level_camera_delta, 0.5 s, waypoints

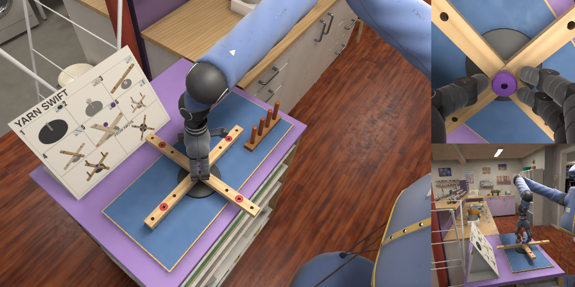R -49 814 508, 0 100 -1, 11 -1 -99, 37, tips 0 -30 176, 15 29 178, -15 29 178. Camera 908, 0 81 59, 100 0 0

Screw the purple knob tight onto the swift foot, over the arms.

R497499500500387500501t500500500i500500500m500500500
